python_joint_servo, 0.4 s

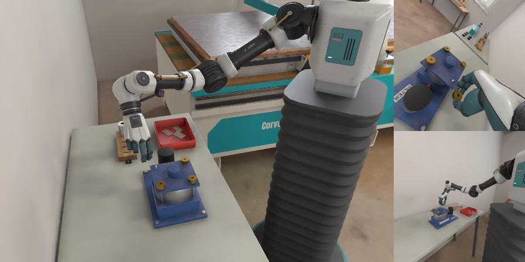R joints 35 42 66 68 -91 -64, 505 -469 153, 0 -1 -100, 61 79 0, 17, tips 14 32 123, 24 63 125, 5 63 125, -10 42 56, -22 41 51. Torso joints 457. Base. Camera 1114 103 754, -72 -44 -53, -52 86 -1
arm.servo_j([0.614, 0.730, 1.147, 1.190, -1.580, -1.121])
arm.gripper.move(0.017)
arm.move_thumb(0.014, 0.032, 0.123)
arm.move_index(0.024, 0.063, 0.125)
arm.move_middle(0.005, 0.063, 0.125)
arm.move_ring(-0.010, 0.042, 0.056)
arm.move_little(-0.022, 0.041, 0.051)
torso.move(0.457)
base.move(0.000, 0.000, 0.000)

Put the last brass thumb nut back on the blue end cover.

arm.servo_j([0.752, 0.604, 1.049, 1.114, -1.803, -1.379])
arm.gripper.move(0.002)
arm.move_thumb(0.017, 0.061, 0.111)
arm.move_index(0.022, 0.049, 0.120)
arm.move_middle(0.005, 0.048, 0.118)
arm.move_ring(-0.011, 0.043, 0.055)
